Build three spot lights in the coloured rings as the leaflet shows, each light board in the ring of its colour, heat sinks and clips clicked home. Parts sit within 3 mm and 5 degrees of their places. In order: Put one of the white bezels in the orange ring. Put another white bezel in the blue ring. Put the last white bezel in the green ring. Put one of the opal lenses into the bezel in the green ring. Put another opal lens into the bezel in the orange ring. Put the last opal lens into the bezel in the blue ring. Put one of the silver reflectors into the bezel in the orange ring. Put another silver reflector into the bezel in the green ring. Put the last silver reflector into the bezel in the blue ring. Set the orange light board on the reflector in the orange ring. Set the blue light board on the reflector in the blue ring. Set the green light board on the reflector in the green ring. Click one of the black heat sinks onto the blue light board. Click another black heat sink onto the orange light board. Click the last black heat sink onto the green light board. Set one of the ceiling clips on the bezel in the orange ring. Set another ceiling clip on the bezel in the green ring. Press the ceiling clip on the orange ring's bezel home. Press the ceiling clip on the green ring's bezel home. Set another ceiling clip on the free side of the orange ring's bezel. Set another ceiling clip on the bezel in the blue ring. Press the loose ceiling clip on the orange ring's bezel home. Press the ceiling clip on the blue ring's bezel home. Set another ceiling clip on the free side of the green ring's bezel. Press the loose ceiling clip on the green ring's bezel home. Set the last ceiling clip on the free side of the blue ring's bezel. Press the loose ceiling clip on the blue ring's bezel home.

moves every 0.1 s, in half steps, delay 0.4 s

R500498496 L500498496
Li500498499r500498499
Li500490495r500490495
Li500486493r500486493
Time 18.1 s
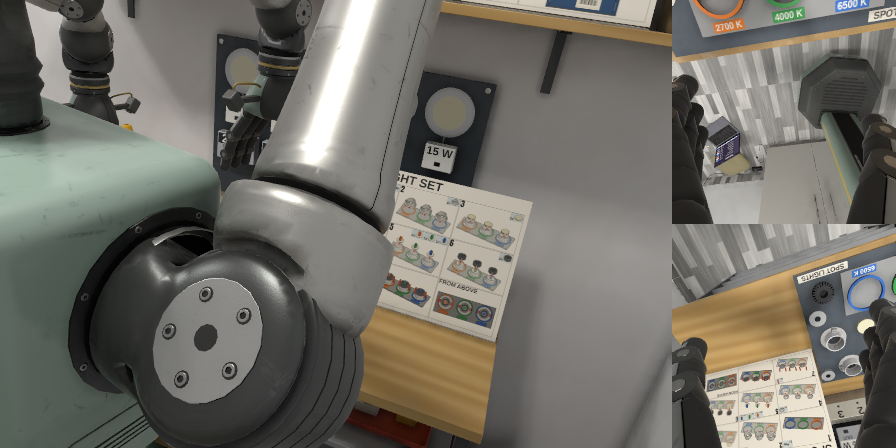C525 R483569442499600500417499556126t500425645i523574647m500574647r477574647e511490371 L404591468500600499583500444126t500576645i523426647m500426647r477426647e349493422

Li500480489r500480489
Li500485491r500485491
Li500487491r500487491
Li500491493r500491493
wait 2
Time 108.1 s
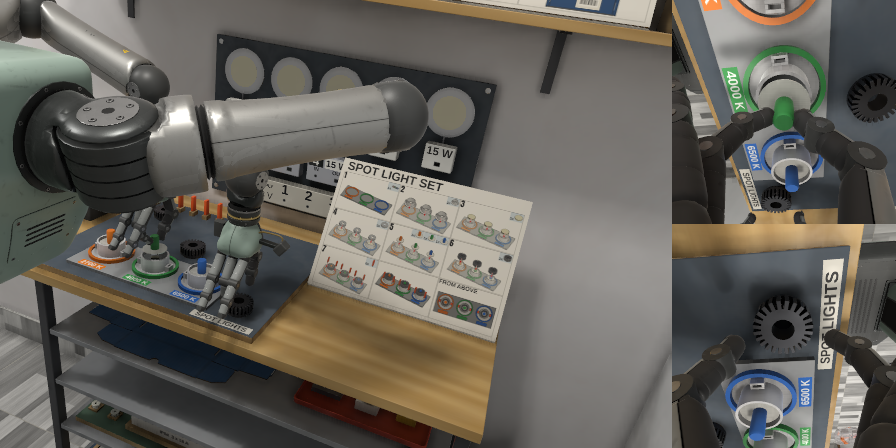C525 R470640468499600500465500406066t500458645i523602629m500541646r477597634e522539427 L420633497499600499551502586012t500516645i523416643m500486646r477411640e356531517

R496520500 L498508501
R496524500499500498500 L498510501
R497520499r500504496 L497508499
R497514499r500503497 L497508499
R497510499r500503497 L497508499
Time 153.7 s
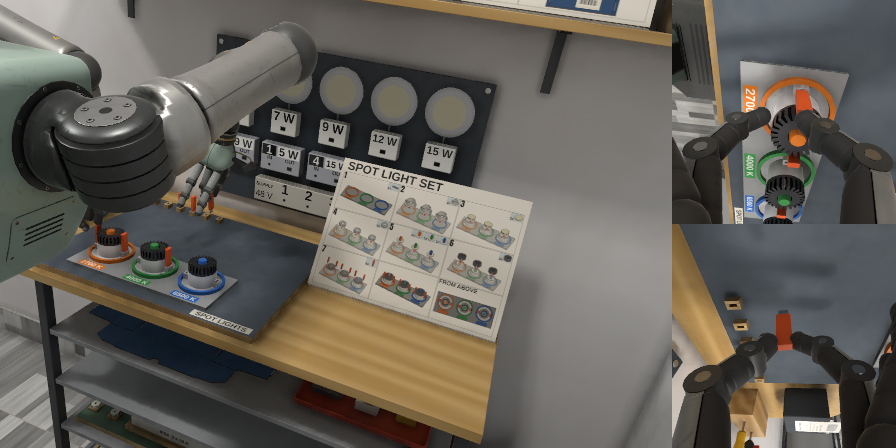C525 R441623541483597515464508407008t500487644i523586641m500512646r477588640e482529468 L384633505499600497532503595019t500518644i523399631m500482646r477399631e318530519

R528494404494498502500i500496502r500495502e554490439 L496502489t500509505r500498498
R529496401494500502500e552492435 L496482489t500510506
R528498399494500502500r500497501e550498434 L497482493
R527498402494498502500 L499488496t500502501
R526504411 Lt500497499
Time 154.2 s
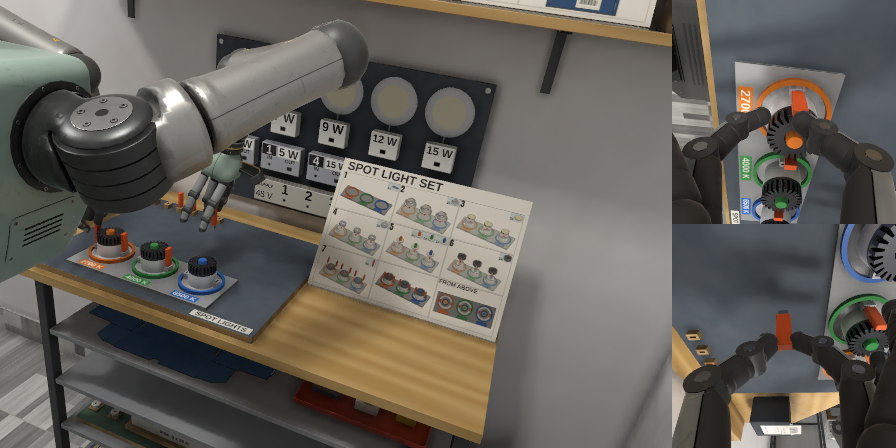C525 R448621514482598510465503406008t500487644i523580644m500512646r477581644e501525452 L384634506500600499532501595017t500516642i523399631m500482646r477399631e319531520

R521510426496498500500 Lt500496498
R512516448
R508520469496500501500
R503520486
R500516496
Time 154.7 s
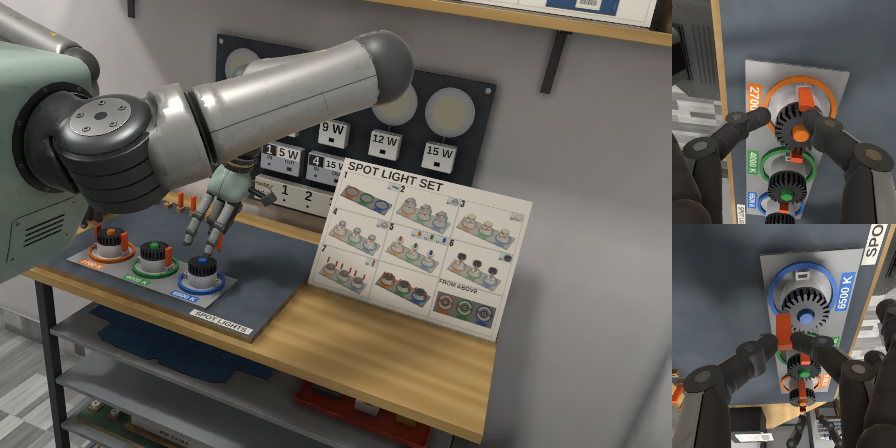C525 R455621491480598507466500406008t500487644i523578645m500512646r477577645e515525433 L383631505499600497532504595025t500524647i523399631m500482646r477399631e318529519

R497512499
R497508499
hold
hold
hold
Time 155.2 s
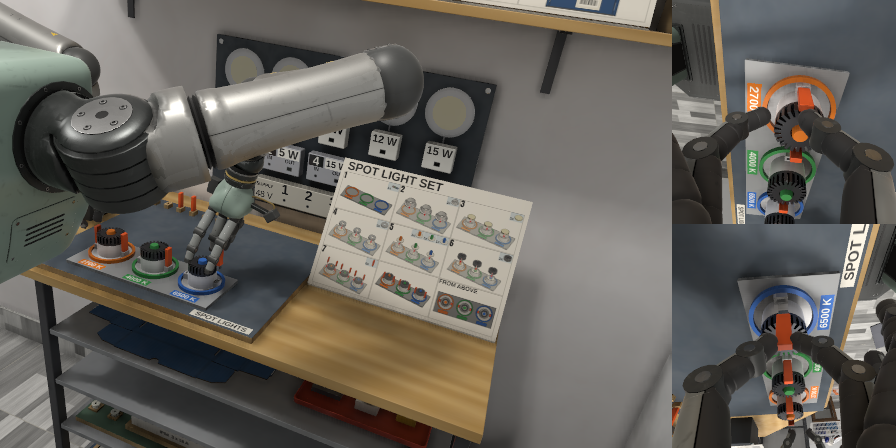C525 R457626483479598505466497406008t500487644i523578645m500512646r477577645e519528429 L383631505499600496532504595022t500521645i523399631m500482646r477399631e318529519

hold
hold
R496500501 L497500499
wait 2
R497498499
hold
R499500498502500499500
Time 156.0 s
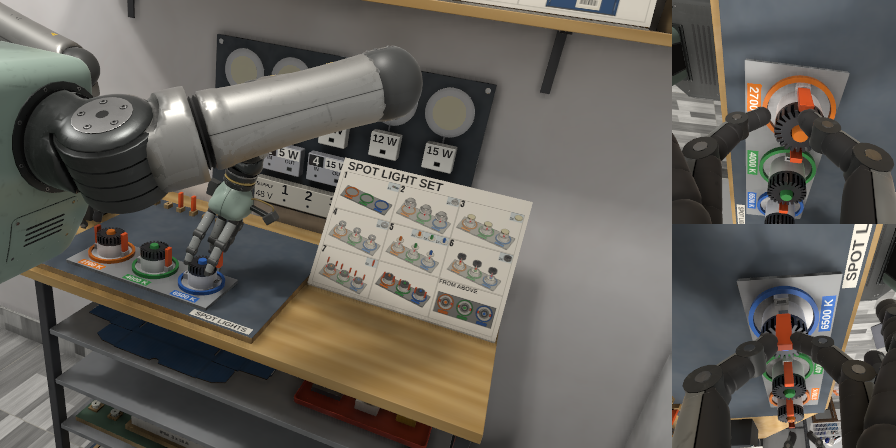C525 R457627483479598505466497406008t500487644i523578645m500512646r477577645e518529429 L383631505499600496532504595022t500521645i523399631m500482646r477399631e318529519

R499510498504502500500 L497492499
R497520497506504500500 L501484502
R499522496506504500500e501508502 L508478514
R501518497e501504502 L512476532502500499500
R498512501e498508507 L519480550
R496510500 L527486565502502499500
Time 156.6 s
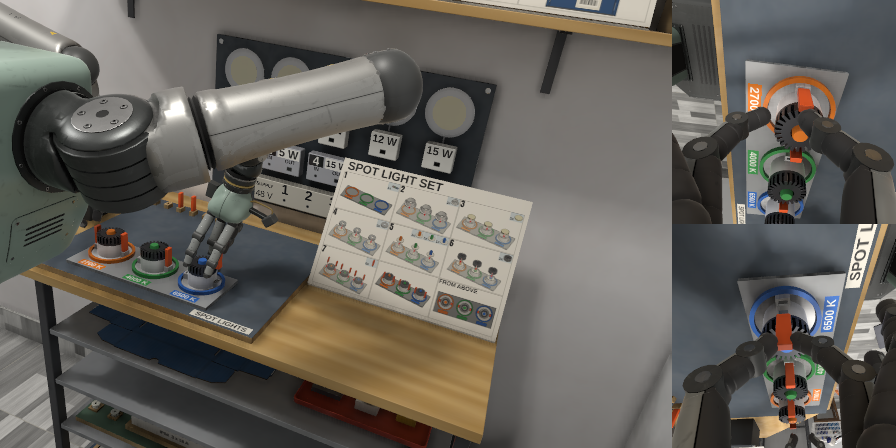C525 R457629483479598507465499406008t500487644i523578645m500512646r477577645e519530429 L383630505499600496532504595022t500521645i523399631m500482646r477399631e317529519

R496508500 L532488578504502499500e530492501
R496506500 L534490583e539492502
R497506499 L535492587504500499500
R499506498 L535498587504502499500
L536500589506502498500
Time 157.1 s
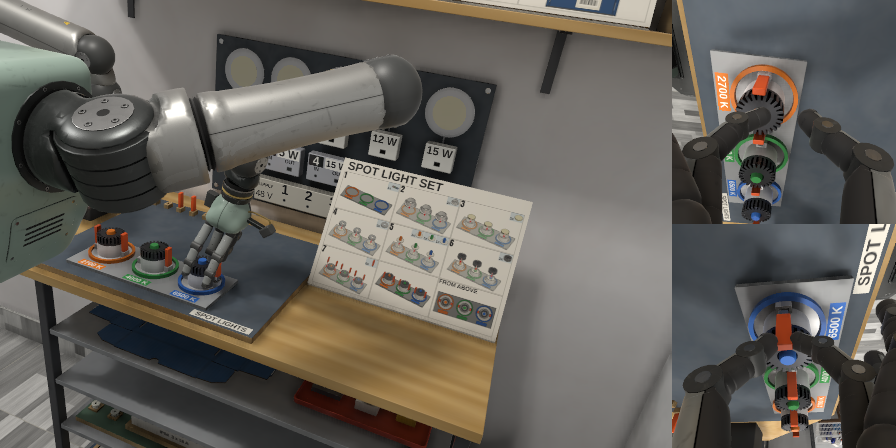C525 R456633483479597509464501407008t500487644i523578645m500512646r477577645e519532430 L389625518499600498533502595022t500521645i523399631m500481646r477399631e320526518

L536502589
L537506591506500498500
L538508588
L536510589504502499500
L535514587506502498500
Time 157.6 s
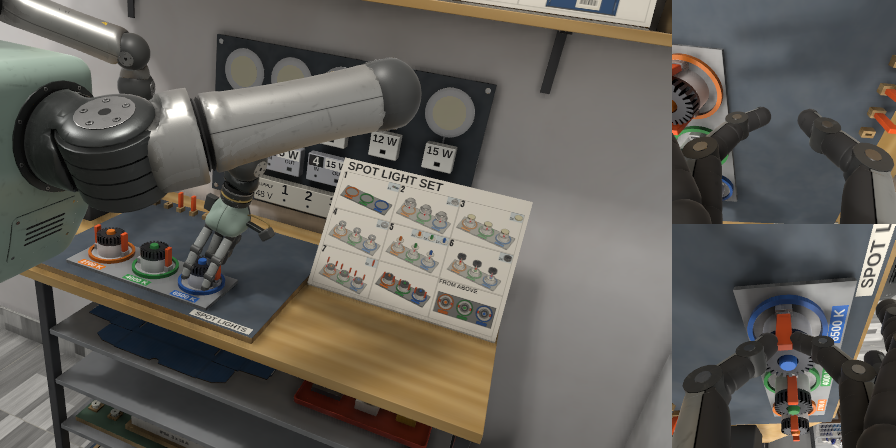C525 R456635484479597509464501407008t500487644i523578645m500512646r477577645e519533431 L399625543500600500534500594022t500521645i523399631m500481646r477399631e331526519

L529520577
L524524562504500499500
L515524539504500499500
L507524519
L500514504
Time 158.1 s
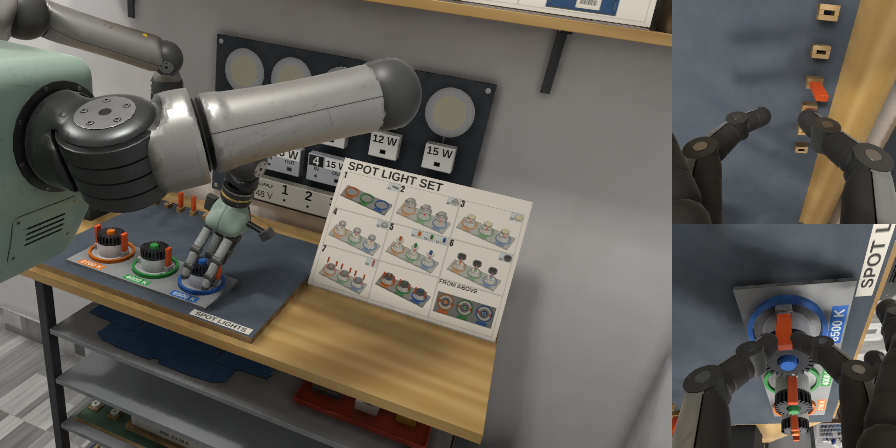C525 R456635483479597509464501407008t500487644i523578645m500512646r477577645e519533431 L409628568501600503535497594022t500521645i523399631m500482646r477399631e351532519

hold
hold
hold
hold
hold
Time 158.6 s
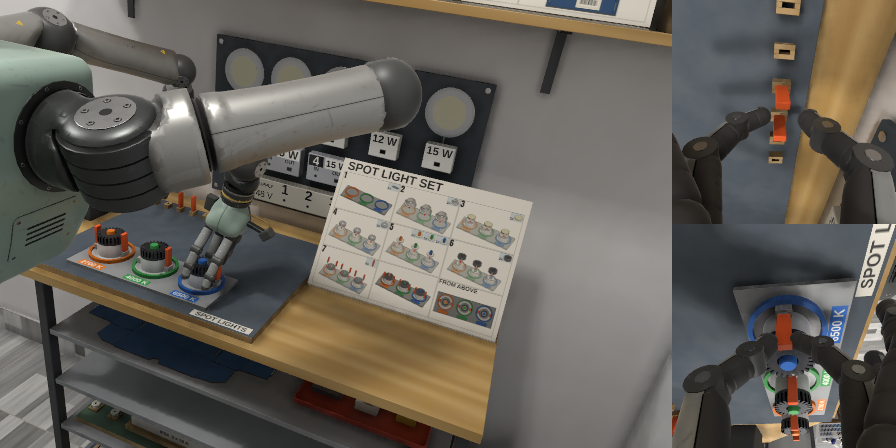C525 R456635483479597509464501407008t500487644i523578645m500512646r477577645e519533431 L413634576502600505535495594022t500521645i523399631m500482646r477399631e363541517

hold
L494498496
hold
hold
hold
R499500498t500511496m500482492 L499508498
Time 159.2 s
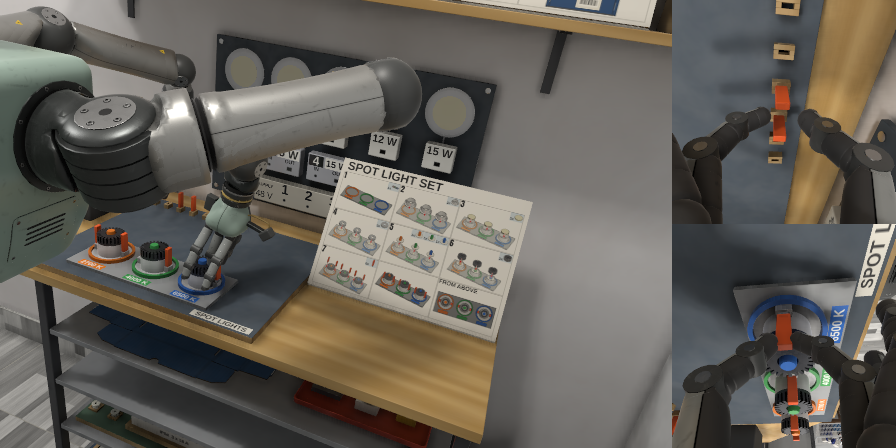C525 R456635483479597509464501407008t500487644i523578645m500512646r477577645e519533431 L413634576502600505535495594022t500521645i523399631m500482646r477399631e362541517

R499502498t500501500m500498500 L500518500
R497502499t500499500m500501500 L499522498
L499520498
Rt500499499m500500499 L497516497
Rm500500499 L497510497
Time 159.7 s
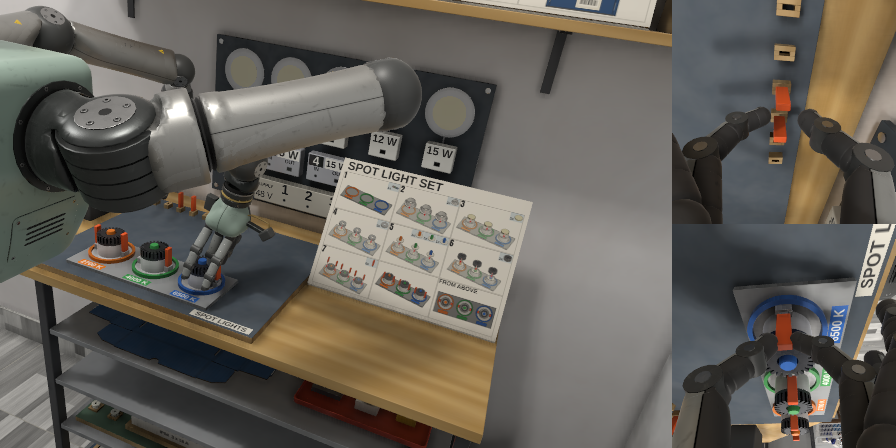C525 R456635483479597509464501407008t500487644i523578645m500512646r477577645e519533431 L413634576502600505535495594022t500521645i523399631m500482646r477399631e362541517

R499490498t500495500i500503499m500504499r500503499
R499480496t500494500i500513493m500505499r500512494
R494476490t500495501i500516491m500504500r500518490
R488480481t500498501i500514492r500516490 L497498497
R488488479i500512491r500513491
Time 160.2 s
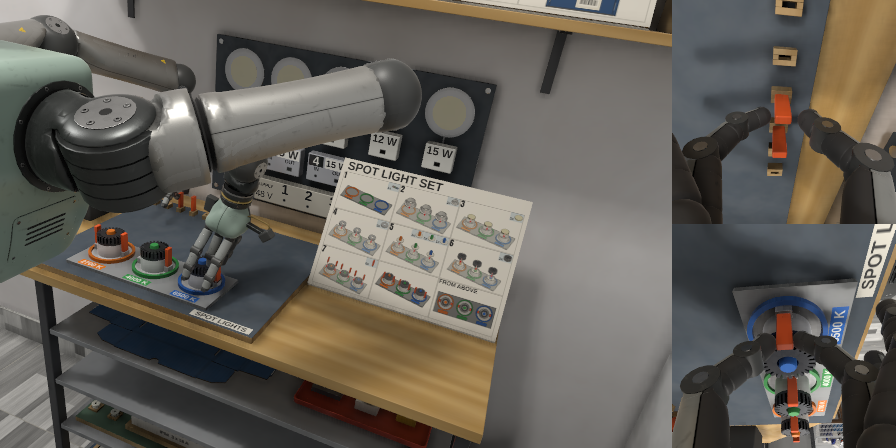C525 R456636483479597509464501407013t500484644i523578645m500515647r477577645e519533431 L413640576502600505535495594022t500521645i523399631m500482646r477399631e363544517

R490498480r500509493
R493506488i500507494
R496510495i500507493
R497514499
R499524496t500499500i500503497r500501499
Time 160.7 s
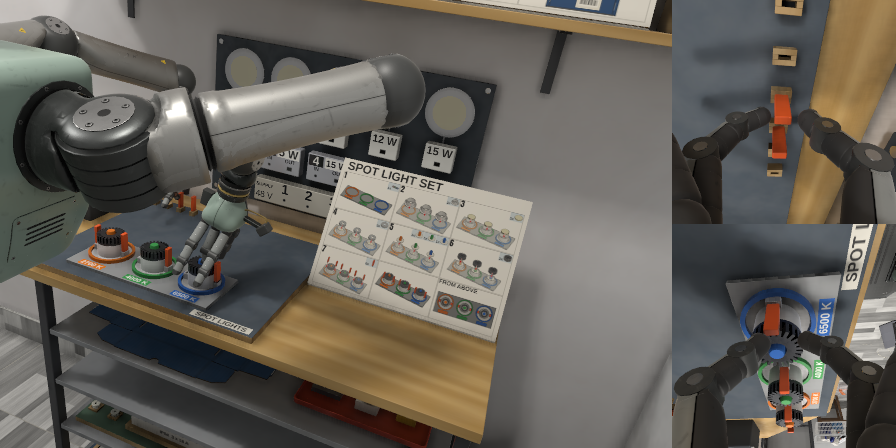C525 R455631480479597509464501407022t500479645i523596635m500519646r477596634e520531428 L413640576502600505535495594022t500521645i523399631m500482646r477399631e364544517

R498530494
R497534493i500502498
Rt500495503
R496526491
R496506489t500493505
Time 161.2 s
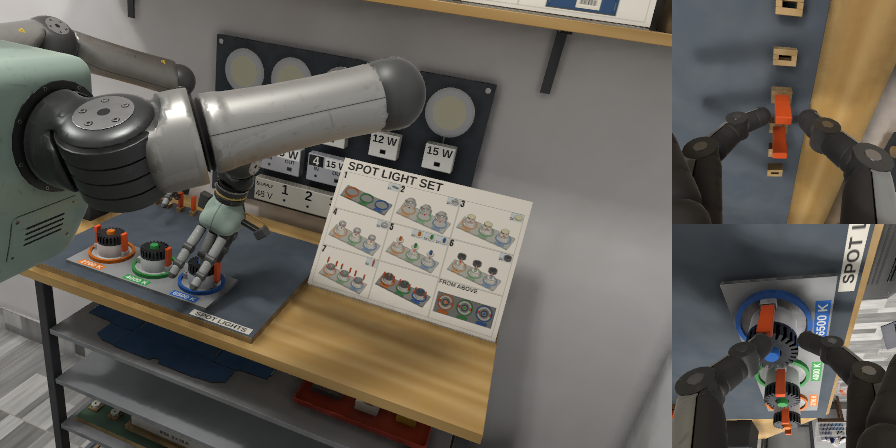C525 R455632480480597511464503407020t500482644i523600632m500519646r477602630e520532428 L413640576502600505535495594022t500521645i523399631m500482646r477399631e364545517

R495484487t500492506i500503498e497486499
R495482491
Rt500498501i500504496
Rt500502499
Rt500503498
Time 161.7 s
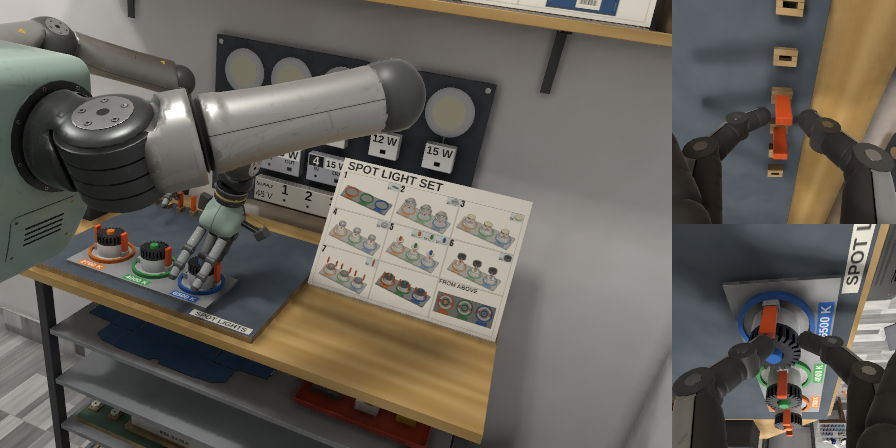C525 R455633480480597512463504407019t500483642i523598633m500519646r477602629e520532428 L413640576502600505535495594022t500521645i523399631m500482646r477399631e364545517

R500496500 Lt500498500i500498498m500501500r500498498
R500488500 Lt500495500m500505500
R499478498 L497502497
R507464497499500498500 Lt500495500m500505500
R520452497499500496500 Lt500495500m500505500
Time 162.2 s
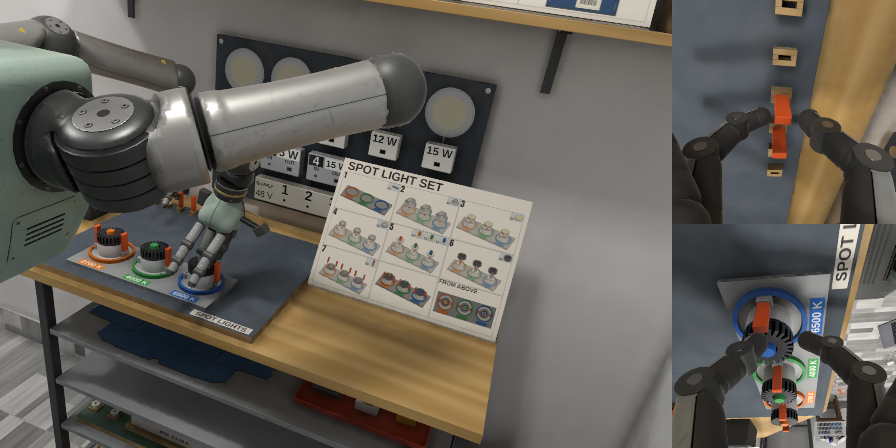C525 R454630478479597509464501407024t500477646i523602630m500519646r477602629e520531428 L413640576502600505535495594022t500521645i523399631m500482646r477399631e364544517

R540444493498500494500 Lt500495500m500505500
R561442492496500491500 L497496497t500496498i500498498m500507497r500498498
R580444491493500488500e502472461 L499488496t500489495i500501500m500519491r500501500
R590450489492500486500e502474461 L499480496t500482490i500504503m500529483r500504503
R596460489494498485500e502484465 L496466491t500480490i500505504m500529483r500506504
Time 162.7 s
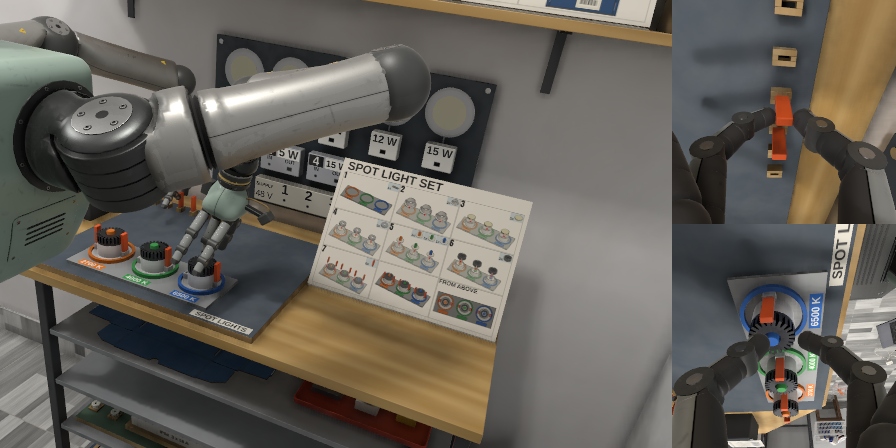C525 R456625478480598509464501407022t500479645i523603629m500519646r477602629e520527424 L413640576502600505535495594012t500516645i523400632m500486647r477400631e364545517

R598470488494498485500 L495456481t500480490i500505503m500530483r500505503
R590484489492500486500 L494456457t500481491i500503502r500503502
R577498490493500488500 L496460433498500501500i500502501
R549512494496500491500 L494464417496502501500
R525520497500500494500 L495470408
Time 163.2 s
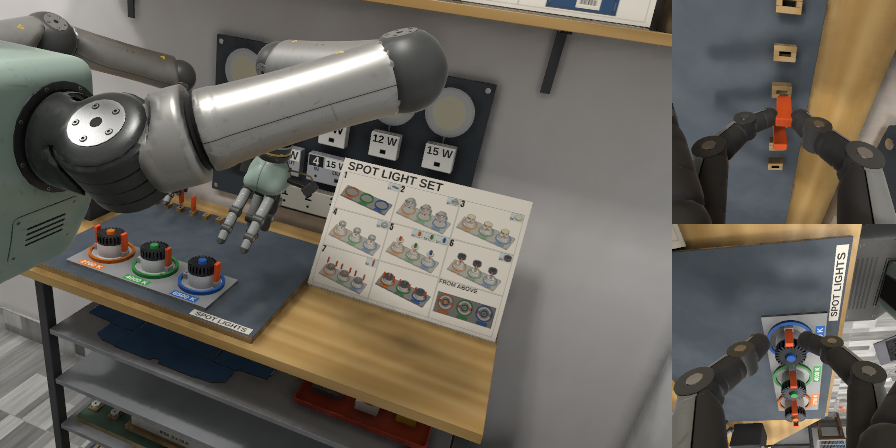C525 R479610476491599504465501406022t500479645i523603629m500519646r477602629e522521411 L413636575502600505535495594008t500513644i523407637m500488646r477407637e362542517

R507514497 L495474401496500501500i500497498r500498499
R499504498499500498500 L495478397e471468496
L496484399496502501500e481470494
L495488397494502502500e484484498
R497500499 L495490397e487492499
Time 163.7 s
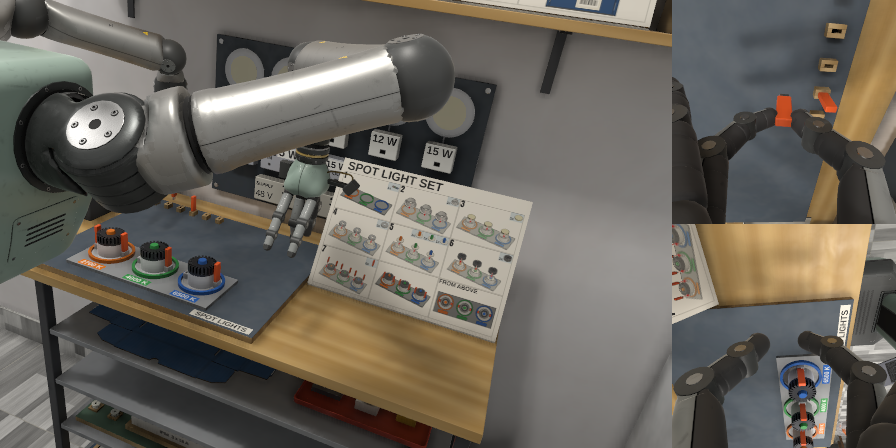C525 R497610474499600500465500406022t500479645i523603629m500519646r477602629e523523408 L412626557501600504536496593008t500513644i523415643m500488646r477413642e349531519

L496492399496500501500e493480494
L496496399496502501500e505472490
L496500399494502502500e509486495
L496506410e511504500
L495510425e513508501
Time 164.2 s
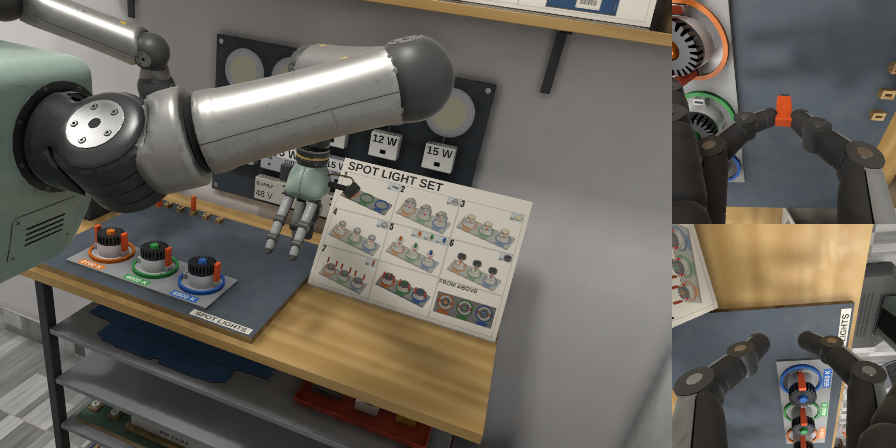C525 R497611474500600500465500406022t500479645i523603629m500519646r477602629e523523408 L412621529500600501536499593008t500513644i523415642m500488646r477412640e342525518

L495516448e511510502
L497520469497500499500e511514502
L499520485
L499516496498502501500
L497512499
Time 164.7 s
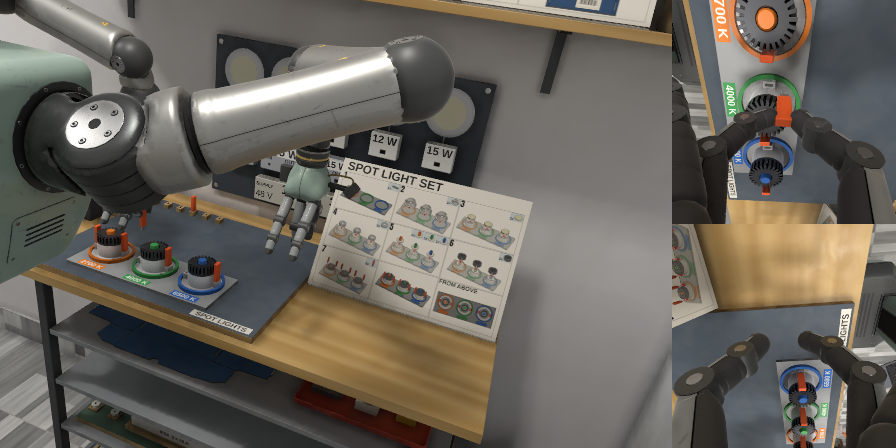C525 R497611474500600500465500406022t500479645i523603629m500519646r477602629e523523408 L411622504499600499537501593008t500513644i523415642m500488646r477411640e344522517

L497508499
hold
hold
hold
hold
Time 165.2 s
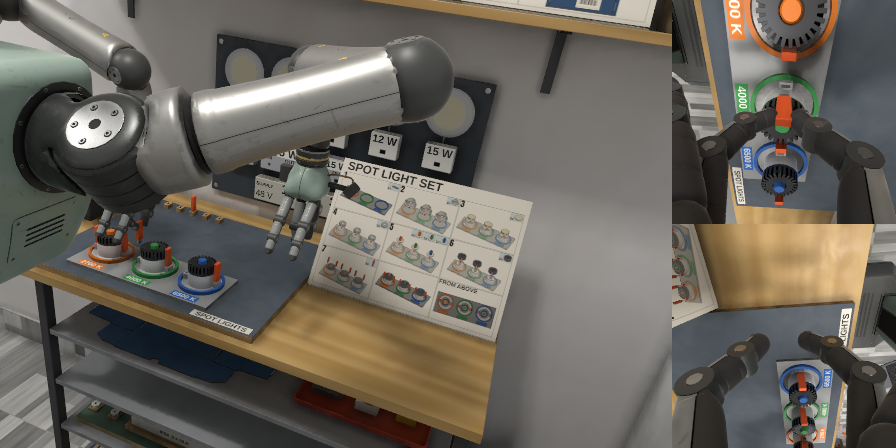C525 R497611474500600500465500406022t500479645i523603629m500519646r477602629e523523408 L411627500499600498537503593008t500513644i523415642m500488646r477411640e346524518

hold
L498500501
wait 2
L497498499
hold
L497500499
L497512499503496497500
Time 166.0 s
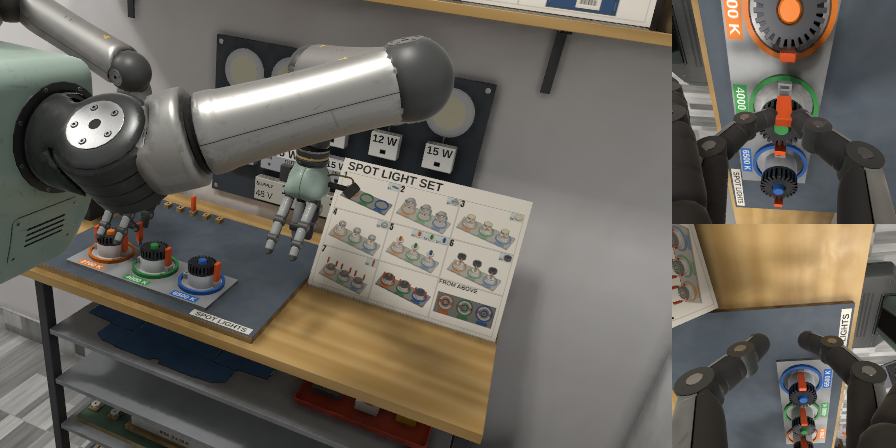C525 R497611474500600500465500406022t500479645i523603629m500519646r477602629e523523408 L411628500499600498538503593008t500513644i523414642m500488646r477411640e346525518

L495524498506492493500
L495524498
L497518499
L499512498
L501508497
L501506497
L499506498
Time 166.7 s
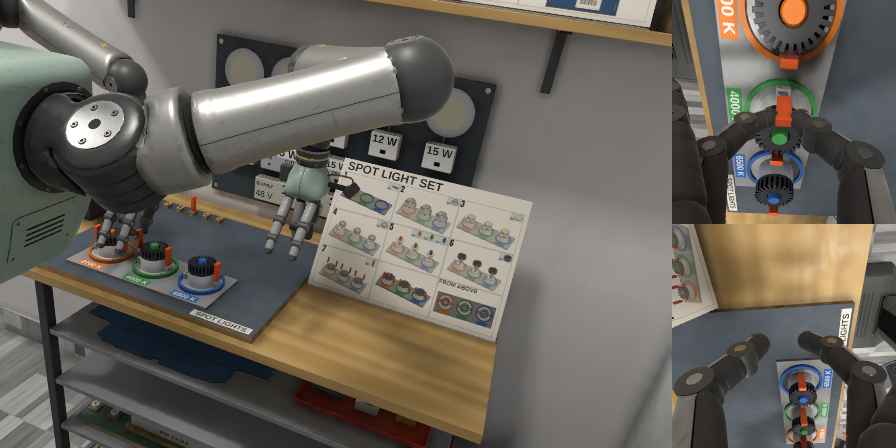C525 R497611474500600500465500406022t500479645i523603629m500519646r477602629e523523408 L411632500502600500534499594008t500513644i523414642m500488646r477411640e345528519

L497506499
L497506499
hold
hold
hold
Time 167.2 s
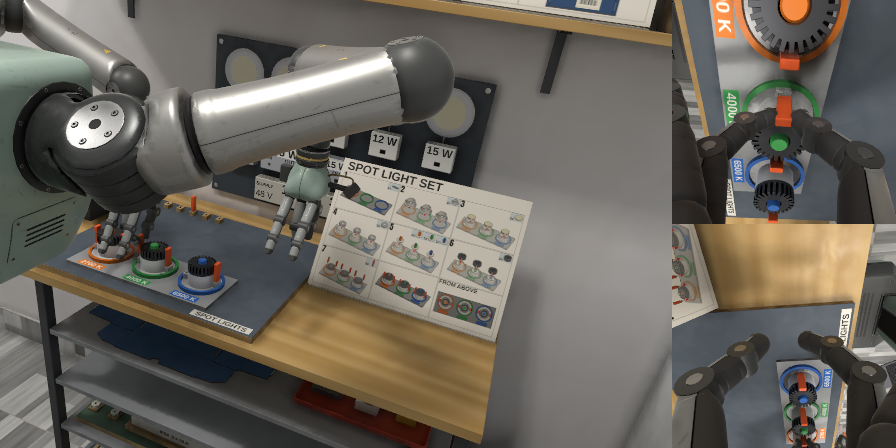C525 R497611474500600500465500406022t500479645i523603629m500519646r477602629e523523408 L411635500502600500534499594008t500513644i523414642m500488646r477411640e347530519

L497500499t500490496i500499499m500516493
L497502499t500499500i500499500m500501500
L497502499t500501500m500499500
hold
Lt500501499m500500499
L497498499t500501499m500500499r500499499
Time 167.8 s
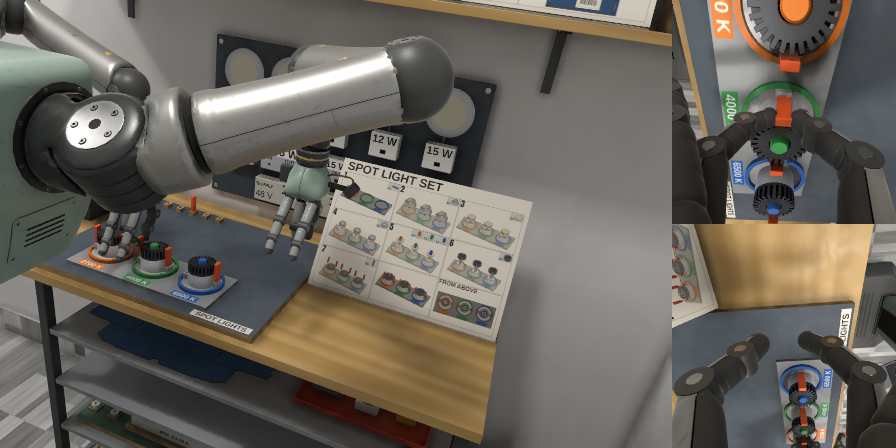C525 R497611474500600500465500406022t500479645i523603629m500519646r477602629e523523408 L411636500502600500534499594008t500513644i523414642m500488646r477411640e347530519

L497490499t500504500m500496500
L497482497t500505500i500499500m500496500
L493478488t500504500i500498499m500497500r500497498
L490478480t500502500i500492494r500492495
L491488478i500490493r500490493
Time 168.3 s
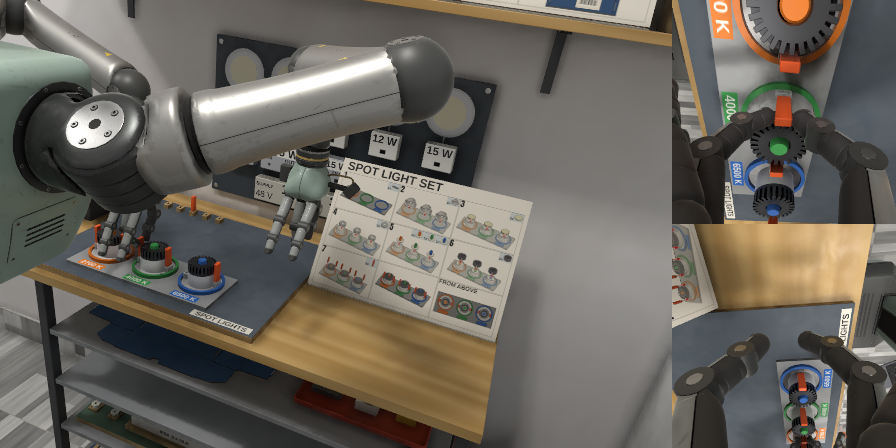C525 R497611474500600500465500406022t500479645i523603629m500519646r477602629e523523408 L411636500502600500534499594013t500516644i523414642m500485646r477412640e347531519

L492498479i500492494r500492494
L495506487t500501501r500495496
L498510494i500491493r500496496
L497516499r500497497
L497522499r500497497
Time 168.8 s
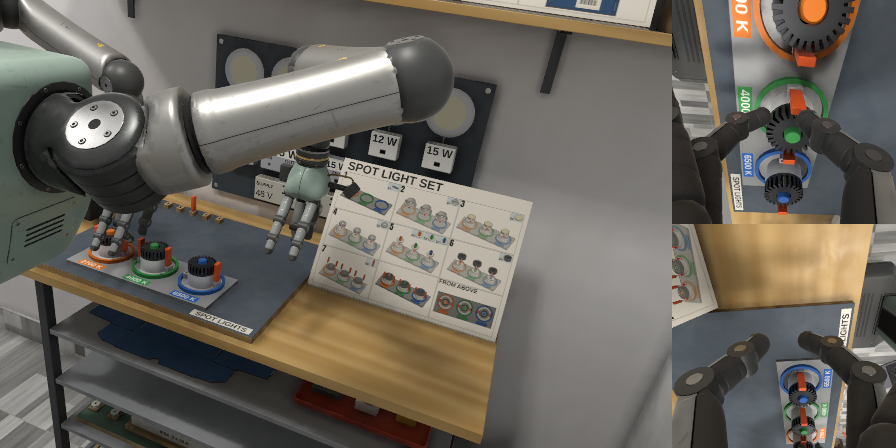C525 R497611474500600500465500406022t500479645i523603629m500519646r477602629e523523408 L410632496502600500534499594020t500520644i523408638m500482646r477403634e346528519

L495528498r500497498
L495532498t500504502i500497497
L496532495i500497497r500497497
L495526493t500506504
L494504489t500508505e500498500
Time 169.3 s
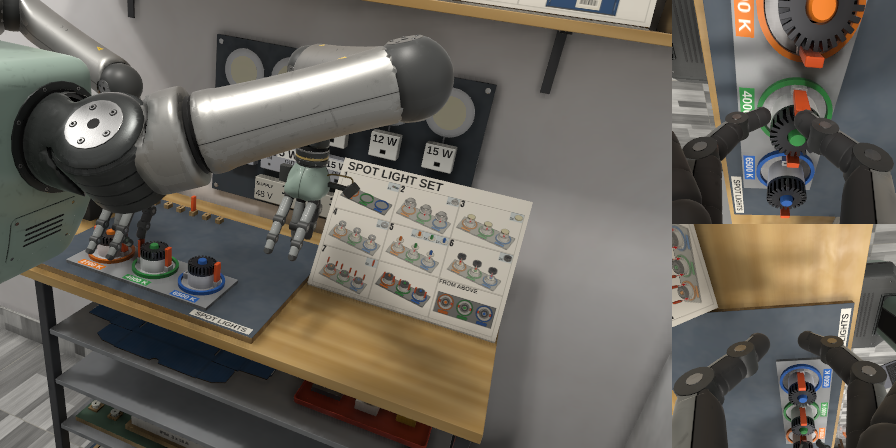C525 R497611474500600500465500406022t500479645i523603629m500519646r477602629e523523408 L410634496502600502534497594018t500518643i523400632m500482646r477401632e347529519

L494482489t500508506
L496482495t500507504
Lt500501501i500496496
Lt500497499
hold
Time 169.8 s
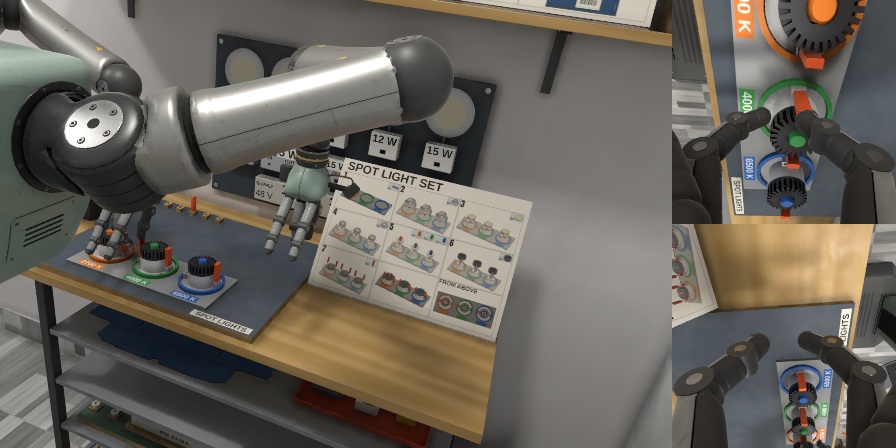C525 R497611474500600500465500406022t500479645i523603629m500519646r477602629e523523408 L410633495502600502534498594021t500520644i523400632m500482646r477398629e347529519

L497496499t500497498
L498490501
L500482504
L501478519499500498500
L502478538499500496500
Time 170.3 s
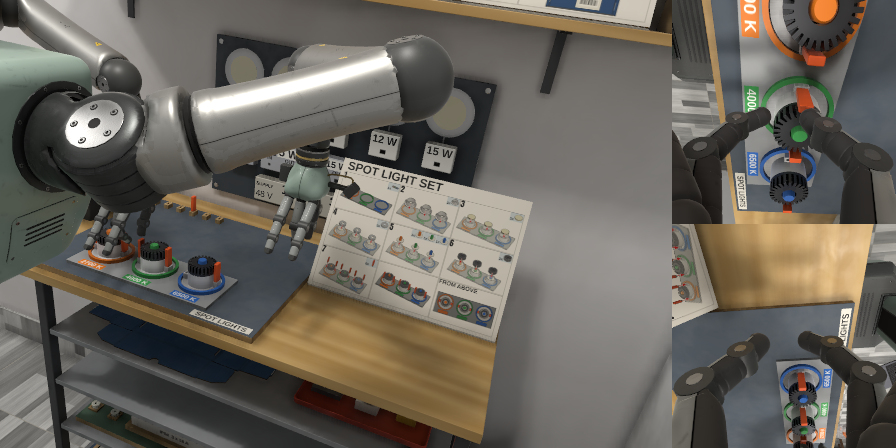C525 R497611474500600500465500406022t500479645i523603629m500519646r477602629e523523408 L410631495502600500534499594023t500522646i523400632m500482646r477398629e346527519

L505482558499500496500
L509486574498500494500
L511488584498500494500e482502503
L510492595499500492500e487500501
L512494598499500492500
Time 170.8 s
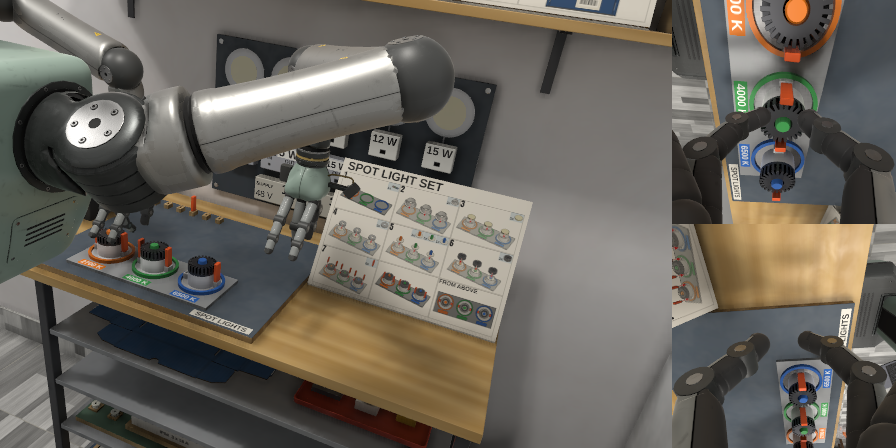C525 R497611474500600500465500406022t500479645i523603629m500519646r477602629e523523408 L411627501503600499534500594021t500521645i523400632m500482646r477398629e343525518

L512496600497500493500
L512500600497500493500
L512502598500500494500
L511506596500500494500
L514506598499500492500
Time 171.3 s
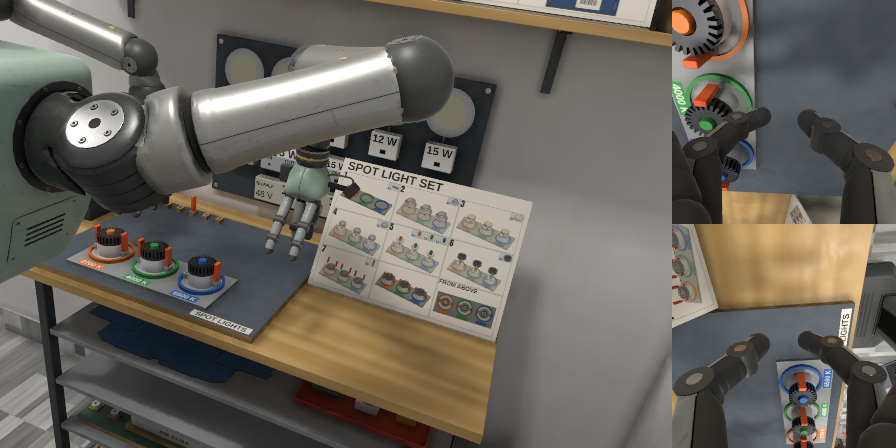C525 R497611474500600500465500406022t500479645i523603629m500519646r477602629e523523408 L414625523509600497534500594021t500521645i523400632m500482646r477398629e338525519

L514510598499500492500
L512514592500500494500
L510520582500500494500
L509524567500500494500
L503524542
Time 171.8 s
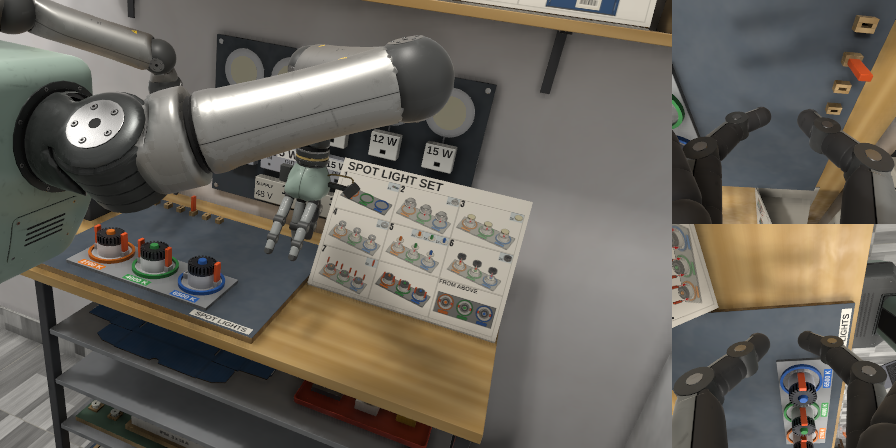C525 R497611474500600500465500406022t500479645i523603629m500519646r477602629e523523408 L418626551515599494535500594021t500521645i523400632m500482646r477398629e344531520

L499522520
L498514505
hold
hold
hold
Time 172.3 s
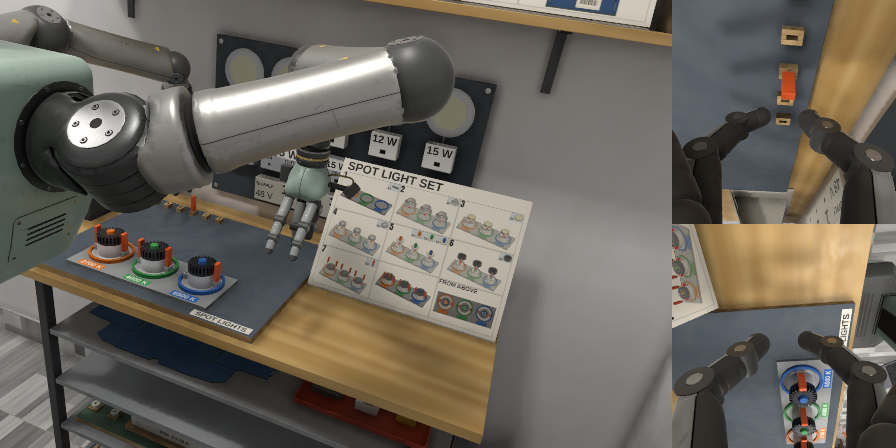C525 R497611474500600500465500406022t500479645i523603629m500519646r477602629e523523408 L422632572519598492535500594021t500521645i523400632m500482646r477398629e360540518

hold
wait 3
L497508497
L497518497
L497522497
L497520497
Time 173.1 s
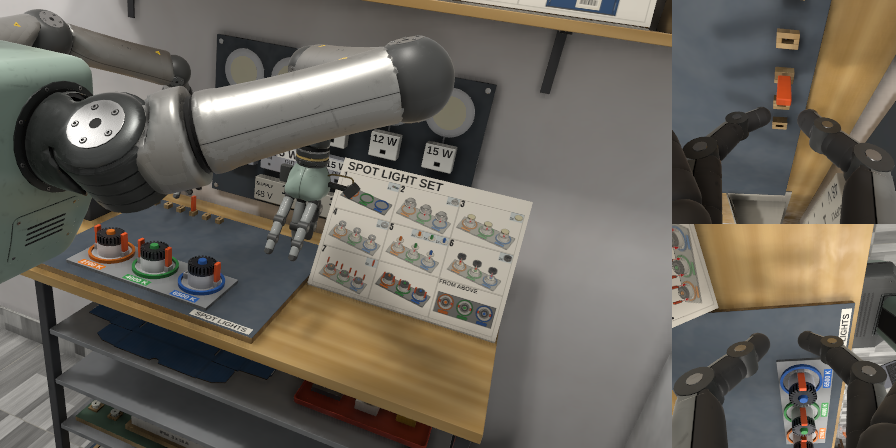C525 R497611474500600500465500406022t500479645i523603629m500519646r477602629e523523408 L422634572519598493535500594021t500521645i523400632m500482646r477398629e361542518

L497514497
L497510497
hold
hold
hold
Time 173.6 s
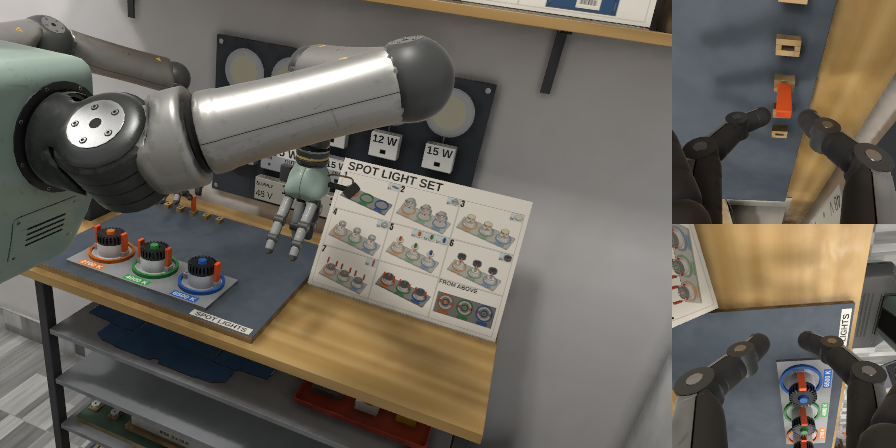C525 R497611474500600500465500406022t500479645i523603629m500519646r477602629e523523408 L422638572519598493535500594021t500521645i523400632m500482646r477398629e361545518

Lt500497500i500497497m500503500
L497500497t500496500m500504500
Lt500496500
Lt500496500i500497497m500504500
Lt500496500m500504500
Lt500496500m500504500
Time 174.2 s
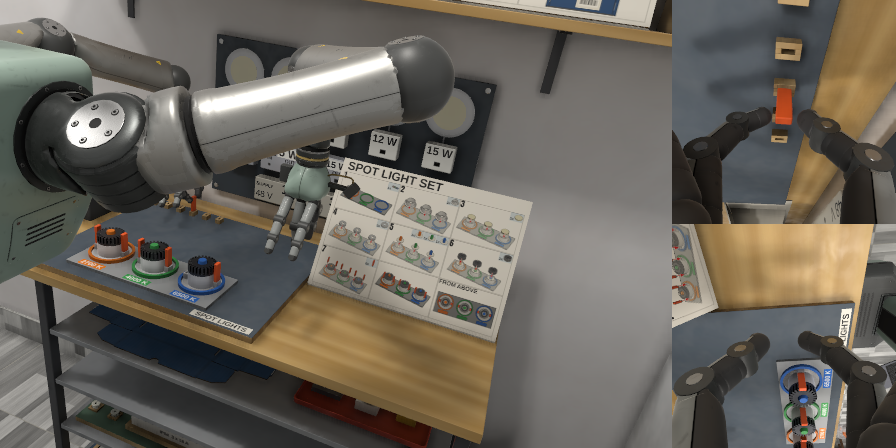C525 R497611474500600500465500406022t500479645i523603629m500519646r477602629e523523408 L422640572519598493535500594020t500520645i523400632m500482646r477398629e361546518

L495488498t500497499i500497497m500505498
L497476497t500490496i500499499m500516493r500504504
L499462487t500483491i500502502m500527485r500506505
L502454471t500481490i500505504m500529483r500506505
L505454447t500481491i500506504m500529484r500506505
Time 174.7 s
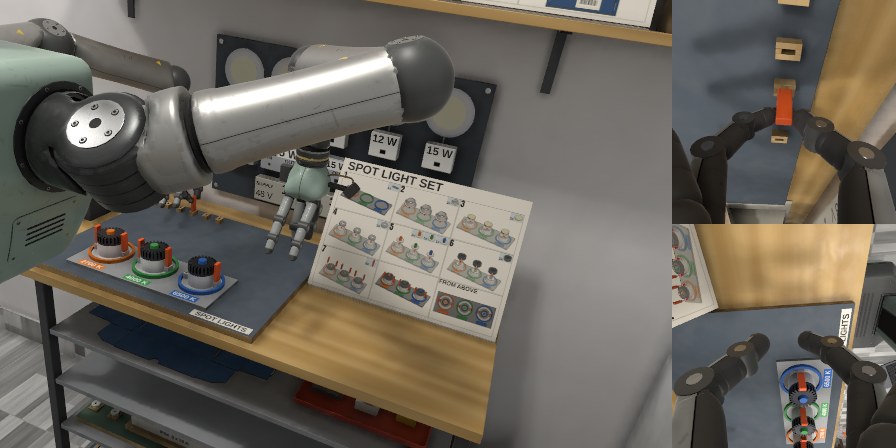C525 R497611474500600500465500406022t500479645i523603629m500519646r477602629e523523408 L422640572519598493535500594011t500515645i523401632m500486647r477398629e361546518

L511458421497500499500i500506504r500506505e459460505
L514464407i500505504r500507505e460462502
L517470397498498501500i500507504
L518476395
L517480393i500504502r500504503
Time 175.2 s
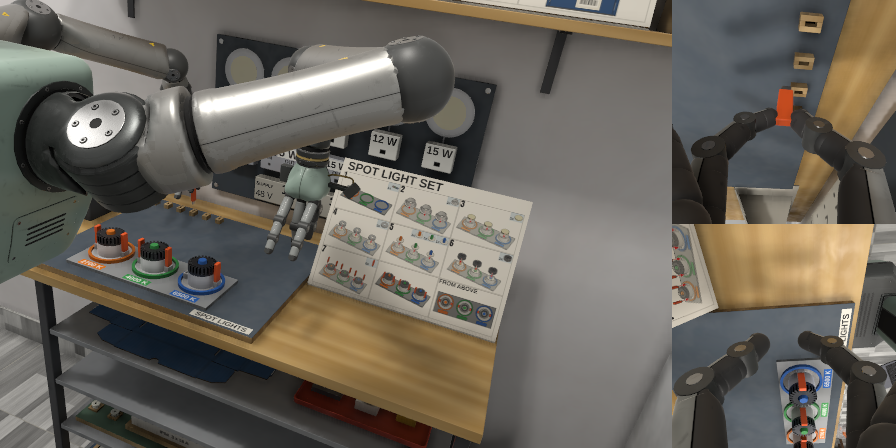C525 R497611474500600500465500406022t500479645i523603629m500519646r477602629e523523408 L423629564520598493535500594008t500513644i523408637m500488646r477404635e355538519

L516484391i500504502r500505503
L517488393i500505502r500503502
L518490395498498501500r500500499
L519492392i500504502r500501500e519494495
L519496392e528496494
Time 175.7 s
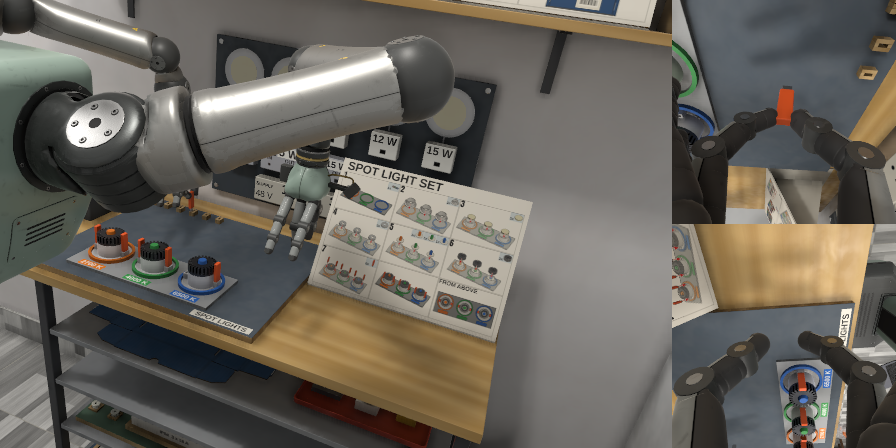C525 R497611474500600500465500406022t500479645i523603629m500519646r477602629e523523408 L428623536520598493534500594008t500513644i523415642m500488646r477412640e345530520

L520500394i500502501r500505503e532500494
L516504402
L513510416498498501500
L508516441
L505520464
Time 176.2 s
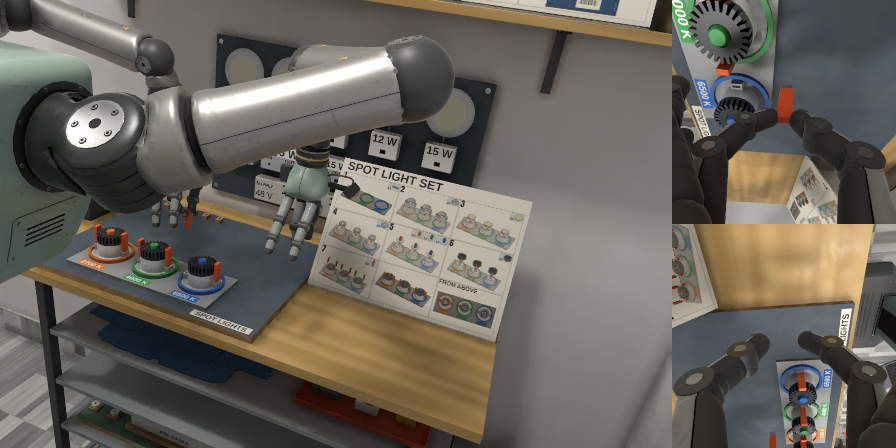C525 R497611474500600500465500406022t500479645i523603629m500519646r477602629e523523408 L434621506519598493533501594008t500513644i523421645m500488646r477415642e348529519

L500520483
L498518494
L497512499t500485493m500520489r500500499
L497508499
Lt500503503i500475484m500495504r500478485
